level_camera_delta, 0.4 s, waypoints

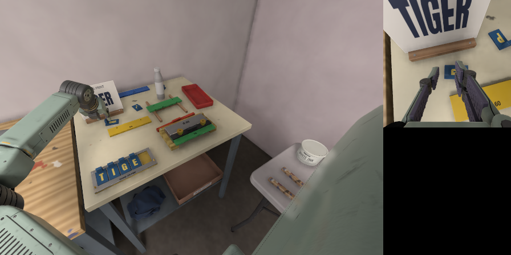R -426 458 603, -18 82 55, 95 0 32, 32. Camera 516, 0 66 75, 100 0 0

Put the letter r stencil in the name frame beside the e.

R497523508500501500468
